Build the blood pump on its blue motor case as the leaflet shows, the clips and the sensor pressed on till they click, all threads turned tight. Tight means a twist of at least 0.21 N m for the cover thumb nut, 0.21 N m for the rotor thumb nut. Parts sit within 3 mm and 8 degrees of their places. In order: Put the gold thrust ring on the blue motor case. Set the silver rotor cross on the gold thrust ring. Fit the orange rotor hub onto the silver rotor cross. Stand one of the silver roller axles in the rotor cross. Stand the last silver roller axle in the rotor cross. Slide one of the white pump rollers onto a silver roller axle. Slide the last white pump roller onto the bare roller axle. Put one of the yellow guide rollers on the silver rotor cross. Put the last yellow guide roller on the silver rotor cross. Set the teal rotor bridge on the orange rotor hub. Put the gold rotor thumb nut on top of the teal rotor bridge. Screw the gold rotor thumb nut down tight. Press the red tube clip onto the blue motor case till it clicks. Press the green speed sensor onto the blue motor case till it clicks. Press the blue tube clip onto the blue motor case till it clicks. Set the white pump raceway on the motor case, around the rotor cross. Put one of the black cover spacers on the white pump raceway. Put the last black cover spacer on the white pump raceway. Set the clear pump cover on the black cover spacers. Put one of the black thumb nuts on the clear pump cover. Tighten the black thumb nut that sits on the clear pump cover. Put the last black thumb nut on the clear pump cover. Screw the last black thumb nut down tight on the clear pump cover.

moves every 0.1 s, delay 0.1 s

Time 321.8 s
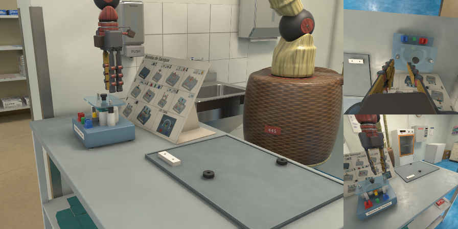C516 R448547518500600501438499578040e541431544

R538512462500480500500
R539513462500480500500
R540513462499480500500
R540513462499481499500
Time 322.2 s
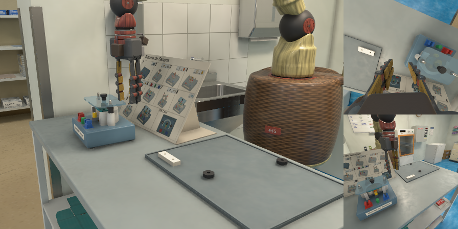C516 R466553500499600502416499555048e548428536

R539513462499481499500
R539513462500480500500
R539513462499480500500
R539513462499480500500
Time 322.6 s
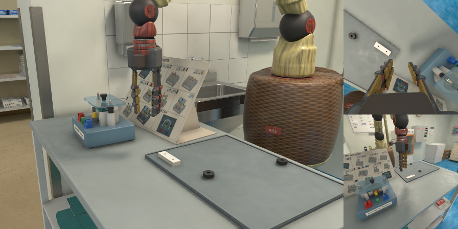C516 R481559484500600501404499530048e554427528

R539513462499480499500
R539513462499480499500
R539513462499480500500
R539514462499480500500
